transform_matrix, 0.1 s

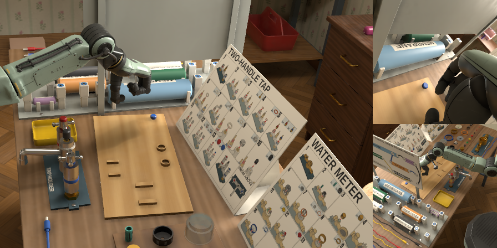R 603 361 120, 2 3 -100, 72 69 4, 16, tips 22 32 129, 23 80 130, 8 53 90, -14 48 80. Base. Camera 620 -978 929, 10 83 -55, 99 -6 9
matrix: -0.690 0.723 0.023 0.603 0.723 0.690 0.031 0.361 0.007 0.038 -0.999 0.120; gripper: 0.016; thumb: 0.022 0.032 0.129; index: 0.023 0.080 0.130; middle: 0.008 0.053 0.090; ring: -0.014 0.048 0.080
base: 0.000 0.000 0.000

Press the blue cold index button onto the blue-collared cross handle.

matrix: -0.645 0.763 0.041 0.636 0.764 0.644 0.035 0.390 0.000 0.054 -0.999 0.101; thumb: 0.022 0.031 0.129
